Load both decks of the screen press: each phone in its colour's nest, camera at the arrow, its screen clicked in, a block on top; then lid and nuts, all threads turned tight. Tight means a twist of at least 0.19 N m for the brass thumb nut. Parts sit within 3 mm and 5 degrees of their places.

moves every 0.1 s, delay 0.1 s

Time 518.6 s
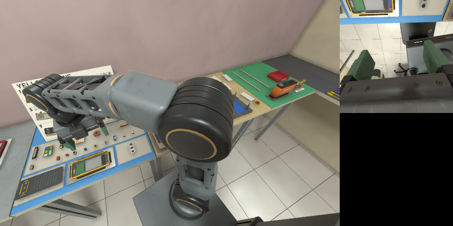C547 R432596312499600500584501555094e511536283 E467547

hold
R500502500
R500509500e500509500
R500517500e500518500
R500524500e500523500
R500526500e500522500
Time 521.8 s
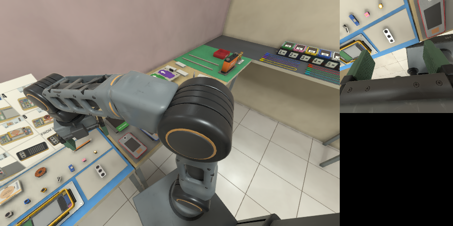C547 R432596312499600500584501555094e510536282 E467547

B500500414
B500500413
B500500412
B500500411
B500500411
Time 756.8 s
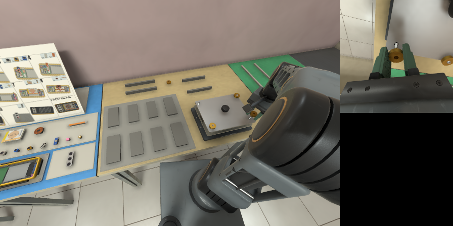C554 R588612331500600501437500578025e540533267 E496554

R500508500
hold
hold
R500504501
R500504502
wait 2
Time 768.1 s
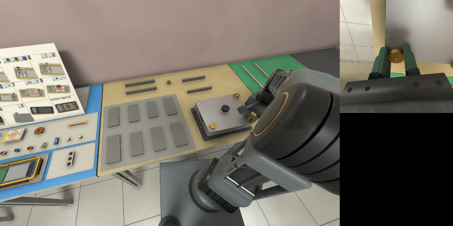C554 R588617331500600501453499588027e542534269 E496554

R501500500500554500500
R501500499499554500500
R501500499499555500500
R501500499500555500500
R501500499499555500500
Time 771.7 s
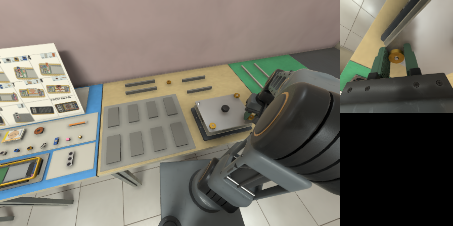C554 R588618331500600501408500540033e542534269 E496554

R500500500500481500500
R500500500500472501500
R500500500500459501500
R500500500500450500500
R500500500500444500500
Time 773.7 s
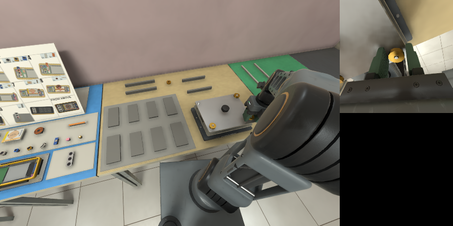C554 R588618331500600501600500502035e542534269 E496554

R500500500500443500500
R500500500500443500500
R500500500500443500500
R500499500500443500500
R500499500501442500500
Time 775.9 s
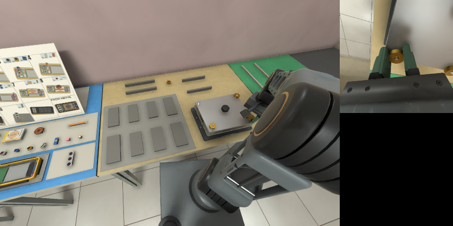C554 R588618331500600500434500575026e542534269 E496554

R501500500500531500500
R501500500500544500500
R501500499500552500500
R501500499500554500500
R501500499499555500500
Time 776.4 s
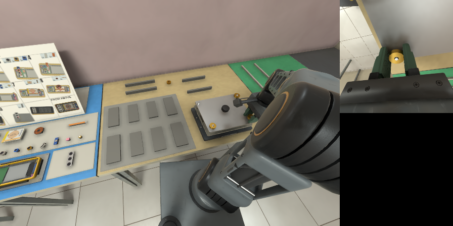C554 R588618331500600501488499599026e542534269 E496554

R501500499499555500500
R501500498499555500500
R501500498499554499500
R500500498499555500500
R500500499499555500500
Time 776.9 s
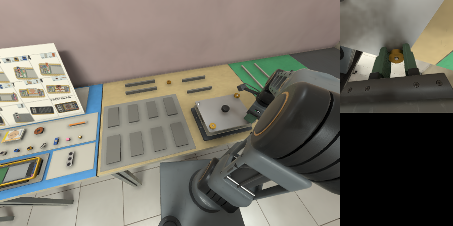C554 R588618331500600501575499566026e542534269 E496554

R500500498499555500500
R500500498499554500500
R500500498499555500500
R500500498499555500500
R499500498499555500500
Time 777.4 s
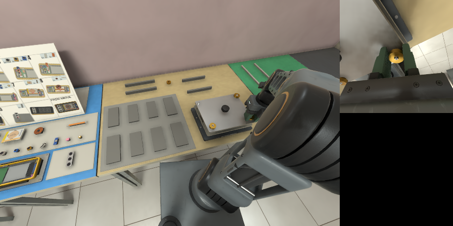C554 R588618331500600501597500476025e542534269 E496554

R499500498499555500500
R499500498499555500500
R499500498499555500500
R499500498499555501500
R499500498499555501500
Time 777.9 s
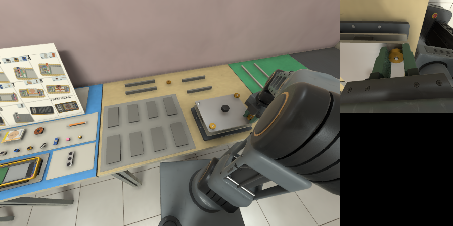C554 R588618331501600501534501406025e541534269 E496554

R499500499499555501500
R499500499499554500500
R499500499499555500500
R499500499499554501500
R499500499499555501500
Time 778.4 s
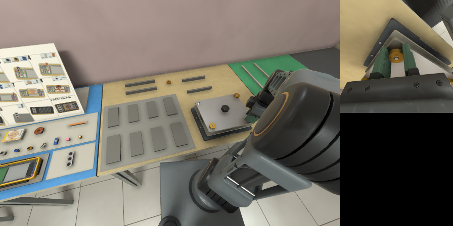C554 R588618331501600501442501418025e542534269 E496554

R499500499499554501500
R499500499499556501500
R499500499499555501500
R499500499499550500500
R499500499500540500500
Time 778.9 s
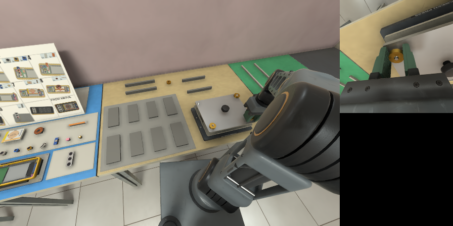C554 R588618331500600501400500502025e542534269 E496554

R499500499500527500500
hold
hold
R500500499500501501500
hold
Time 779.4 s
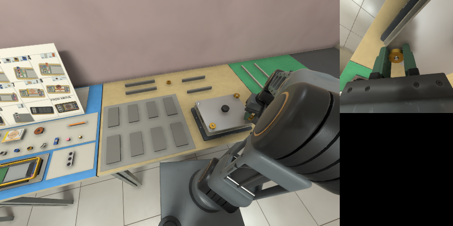C554 R588618331500600501409500541025e542534269 E496554

hold
R500500499500499500510
R500500499500497500500
R500500499500493500500
R500500499500489500500
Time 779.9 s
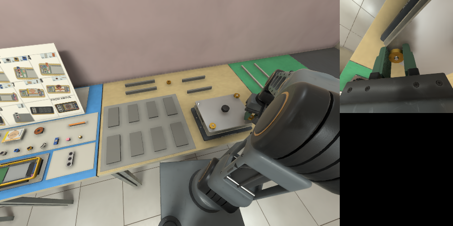C554 R588618331500600501408500540025e542534269 E496554

R500500499500481501500
R500500500500472501500
R500500500500459500500
R499500500500449500500
R499500500500444500500
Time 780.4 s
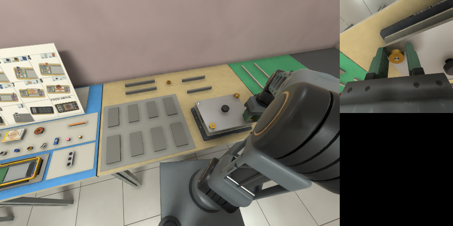C554 R588618331500600501400500491035e542534269 E496554

R500500501500443500500
R501500500501443500500
R500500500501443500500
R500500500500443500500
R500500500500443500500
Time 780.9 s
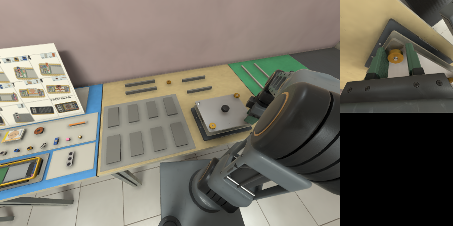C554 R588618331500600501456501410035e542534269 E496554

R500500500500443500500
R500500500500443500500
R500500500500442500500
R500500500500443501500
R500500500500444501500
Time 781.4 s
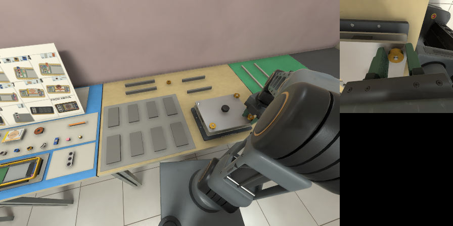C554 R588618331500600501554500416035e542534269 E496554

R500500500500444500500
R500500500501443500500
R500500500501443500500
R500500500500443500500
R500500500500442500500
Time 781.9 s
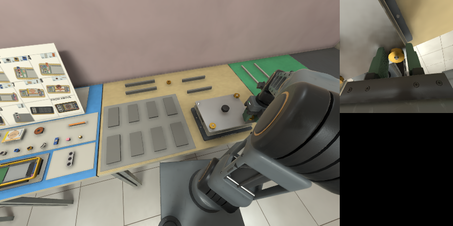C554 R588618331500600501600500502035e542534269 E496554

R500500500500443500500
R500500500500444500500
R500500500500444500500
R500500500501442500500
R500500500501443500500
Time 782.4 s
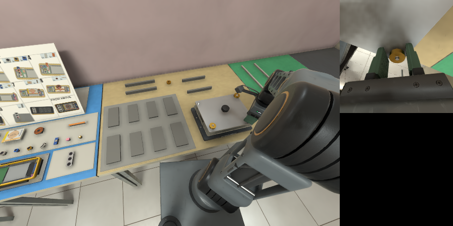C554 R588618331500600500551500586035e542534269 E496554

R500500500500443500500
R500500500500443500500
R500500500500444500500
R500499500500454500500
R500499500500464500500
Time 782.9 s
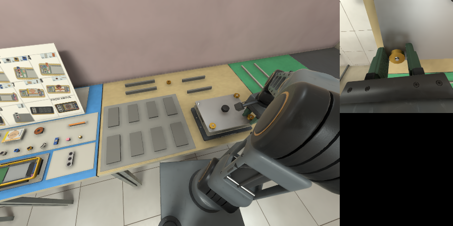C554 R588618331500600500455500589035e542534269 E496554

R500500500500480500500
hold
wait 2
R500500500500500500465
hold
hold
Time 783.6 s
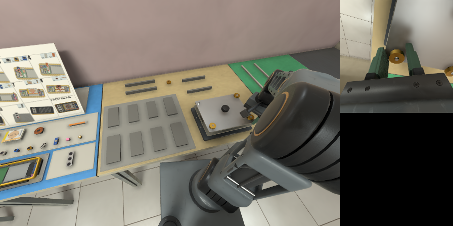C554 R588618331500600500434500575035e542534269 E496554

hold
hold
hold
R501500500500507500500
R501500500500519500500
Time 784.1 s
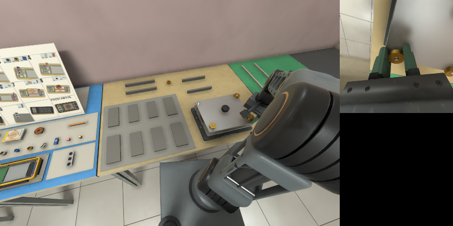C554 R588618331500600500434500575026e542534269 E496554

R501500500500534500500
R501500500500547500500
R501500500500555500500
R501500499500557500500
R501500499500558500500
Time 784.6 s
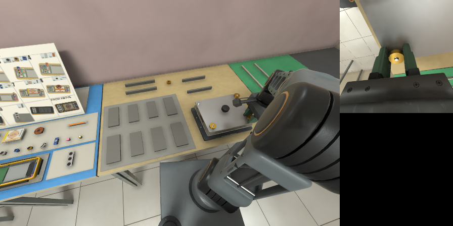C554 R588618331500600501491499600026e542534269 E496554

R501500499500558500500
R501500498499559500500
R501500498499559500500
R501500498499558500500
R500500498499558500500
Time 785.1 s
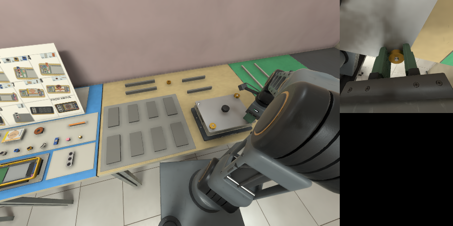C554 R588618331500600501581499558026e542534269 E496554

R500500497499559500500
R500500497499557500500
R500500497499558500500
R499500497499558501500
R499500497499558501500
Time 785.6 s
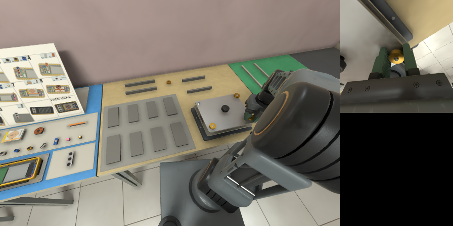C554 R588618332500600501592500461026e542534269 E496554

R499500497499558501500
R498500498499557501500
R498500498499558501500
R498500498499558501500
R498500498499559501500
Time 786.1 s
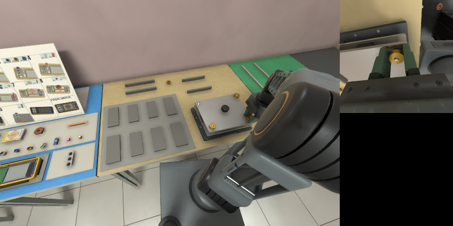C554 R588618331501600501515501401026e542534269 E496554

R498500499499558501500
R498500499499558500500
R498500499499553500500
R498500500499543501500
R499500500500533501500
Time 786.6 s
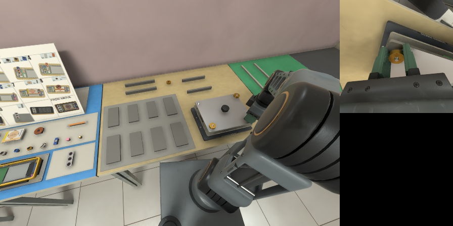C554 R588618331501600501424501435026e542534269 E496554

R499500500500528501500
R499500500500526501500
R499500500500525501500
R499500500500525501500
R499500500500525501500
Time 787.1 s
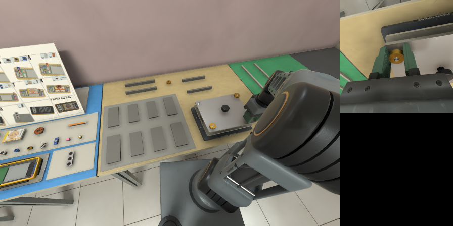C554 R588618331500600501402501481026e542534269 E496554

R499500500500525501500
R499500500500524501500
R500500500500525501500
R500500500499525501500
R500500500499520500500
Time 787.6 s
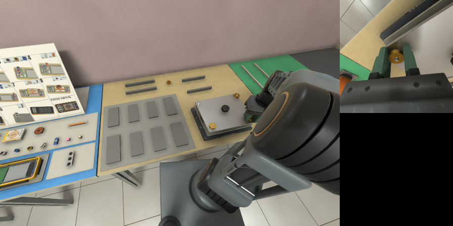C554 R588618331500600501403500525026e542534269 E496554

R500500501500510500500
hold
hold
R500500500500499500510
R500500500500498500500
R500500500500495500500
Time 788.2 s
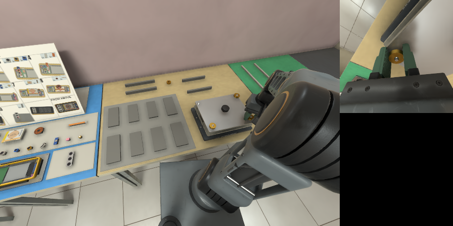C554 R588618331500600500409500542025e542534270 E496554

R500500500500490500500
R500500500500483500500
R500500500500476500500
R500500500500466500500
R500500500500457500500
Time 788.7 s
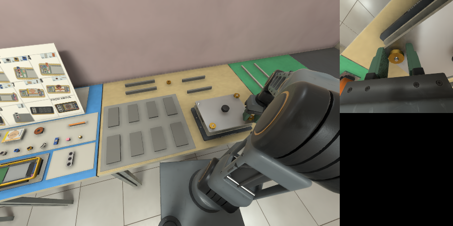C554 R588618331500600500402500520035e542534270 E496554

R500500500501452500500
R500500500501451500500
R500500500500452500500
R500500500500454500500
R500500500500460501500
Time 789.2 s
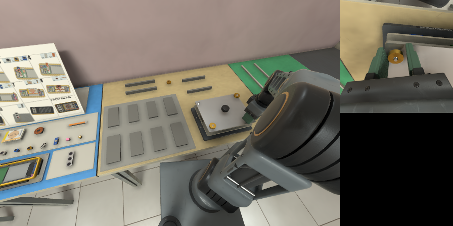C554 R588618331500600501418501442035e542534269 E496554

R500500500500470501500
R500500500500483500500
hold
hold
R500500500500500500500
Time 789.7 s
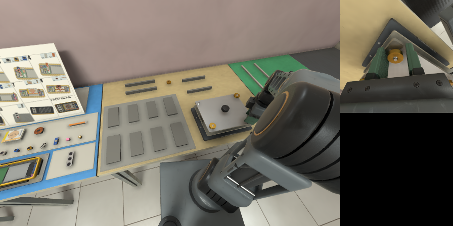C554 R588618331500600501452501412035e542534269 E496554

hold
R500500500500500500465
hold
hold
hold
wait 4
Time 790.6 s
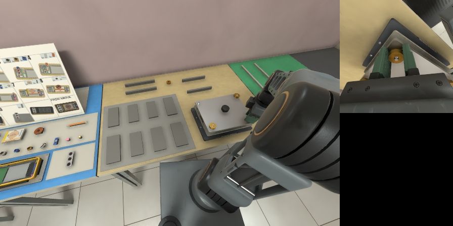C554 R588618331500600501452501412025e542534269 E496554

R499500499500502500500
R499500499500511500500
R499500499500521500500
R499500499499526500500
R499500499499526500500
R500500500500495500500
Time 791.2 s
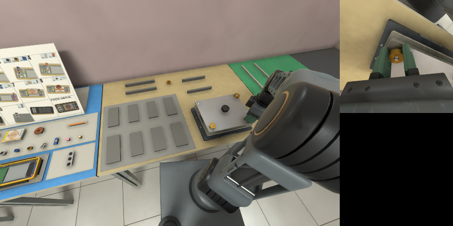C554 R588618331500600501434501425025e542534269 E496554

hold
hold
hold
hold
R500500500500499500520
hold
